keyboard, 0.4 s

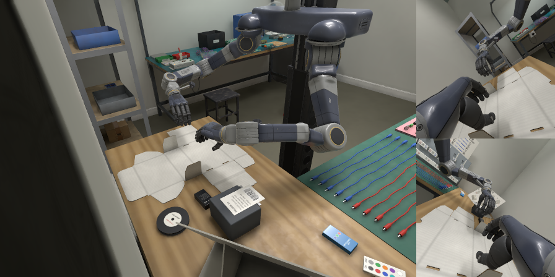R -134 514 949, 16 88 -44, 31 -47 -83, 37, tips 15 21 124, 21 73 125, 4 73 125, -12 73 122, -28 75 109. L -31 515 777, -31 88 35, 58 47 -67, 36, tips 15 -22 125, 21 -72 126, 4 -73 125, -12 -73 122, -27 -75 109. Base. Camera 637, -4 54 84, 100 7 0

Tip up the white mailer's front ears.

R> d41 f36 w80 i3 j1 L> d90 f36 s2 k2 l2 x1
